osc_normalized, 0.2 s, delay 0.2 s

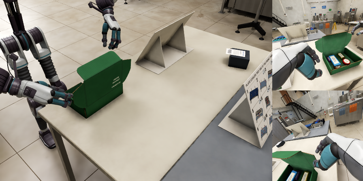R 744 -199 1013, -3 78 -62, 100 2 -4, 29, tips 21 33 153, 30 83 155, 6 84 155. L 544 225 998, 7 -44 -90, -100 -1 -8, 30, tips 21 -33 153, 30 -83 155, 6 -83 155. Base. Camera 1443 -534 1618, -52 57 -63, 74 67 0

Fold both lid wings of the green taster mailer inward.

[0.000, 0.000, 0.000, 0.000, 0.000, 0.000, 0.50, 0.000, 0.000, 0.000, 0.000, 0.000, 0.000, 0.000, 0.000, 0.000, 0.284, -0.010, 0.023, -0.153, 0.030, -0.021, 0.50, 0.000, 0.000, 0.000, 0.000, 0.000, 0.000, 0.000, 0.000, 0.000, 0.000, 0.000, 0.000]
